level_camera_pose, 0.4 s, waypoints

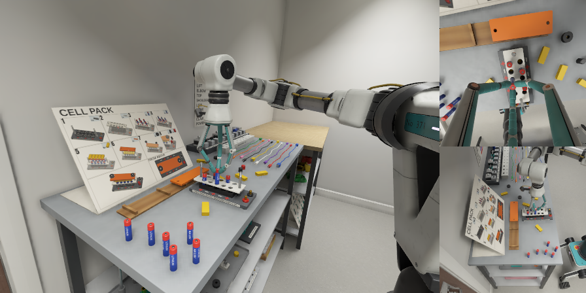R 4 234 576, 3 100 0, 93 -3 37, 9, tips 0 -10 198, 9 5 199, -10 6 199. Base. Camera 325, 1 27 96, 100 -5 0
R501558394503600500593497537009t500500500i500500500m500500500 B500500500

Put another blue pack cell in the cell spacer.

R501561394503600500593498537000t500512497i483492493m516491493
